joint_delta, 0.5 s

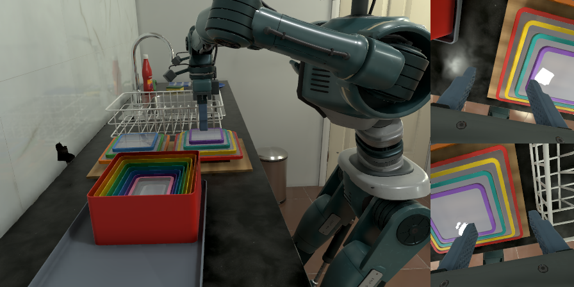R joints 103 62 -95 115 -82 93 52, 408 -269 158, 0 1 -100, 1 -100 -1, 70. L joints 110 4 -104 90 -69 78 82, 407 -55 149, 0 0 -100, 1 -100 0, 69. Torso joints 395. Base. Camera 394 879 415, -2 -94 -33, -100 3 -3

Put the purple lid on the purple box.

R483531492511479488475500 L494474501487498494513500 B500500500
